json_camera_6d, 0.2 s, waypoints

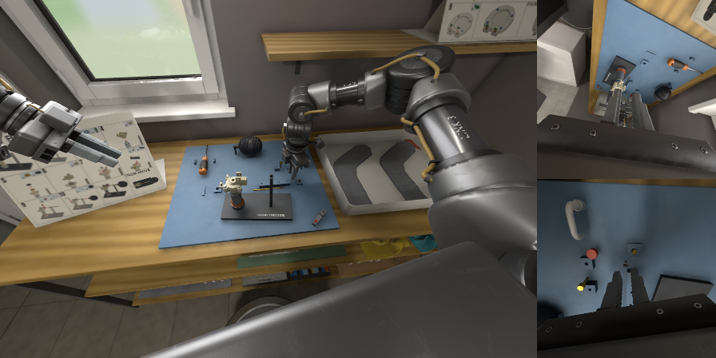R 93 -24 700, 0 65 76, 37 71 -60, 15. L -349 -48 399, 54 42 73, -28 -73 62, 18. Base. Head -16 50. Camera 1400, 0 -65 -76
{"right": {"position": [0.093, -0.024, 0.700], "rotation": [0.929, -0.283, 0.238, 0.370, 0.707, -0.603], "gripper": 0.015}, "left": {"position": [-0.349, -0.048, 0.399], "rotation": [-0.794, 0.539, 0.280, -0.277, -0.731, 0.623], "gripper": 0.018}, "base": [0.000, 0.000, 0.000], "head": [-0.280, 0.865]}

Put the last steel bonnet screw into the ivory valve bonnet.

{"right": {"position": [0.097, -0.015, 0.712], "rotation": [0.929, -0.283, 0.239, 0.370, 0.707, -0.602], "gripper": 0.015}, "left": {"position": [-0.349, -0.048, 0.399], "rotation": [-0.794, 0.539, 0.279, -0.277, -0.731, 0.624], "gripper": 0.018}, "base": [0.000, 0.000, 0.000], "head": [-0.279, 0.865]}
